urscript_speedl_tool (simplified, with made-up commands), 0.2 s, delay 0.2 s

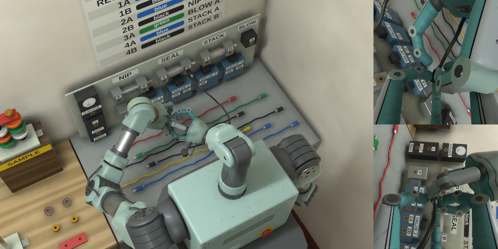R -71 1569 947, -85 10 51, 15 -90 42, 29, tips 0 -23 133, 19 11 132, -19 12 132. L -87 1580 958, 28 87 41, 41 28 -87, 14, tips 0 17 132, 15 -7 132, -11 -5 132. Base. Camera 1761, -1 86 51, 100 1 0

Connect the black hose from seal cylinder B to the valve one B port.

right: speedl(in_tool([0.000, 0.000, 0.000, 0.00, 0.00, 0.00]), a=5)
right: rq_move(221)
right: set_thumb([0.000, 0.000, 0.000])
right: set_index([-0.005, -0.005, 0.000])
right: set_middle([0.005, -0.005, 0.000])
left: speedl(in_tool([0.000, 0.000, 0.000, 0.00, 0.00, 0.00]), a=5)
left: rq_move(255)
left: set_thumb([0.000, -0.009, -0.003])
left: set_index([-0.005, 0.000, 0.000])
left: set_middle([0.000, 0.000, 0.000])
set_base([0.000, 0.000, 0.00])
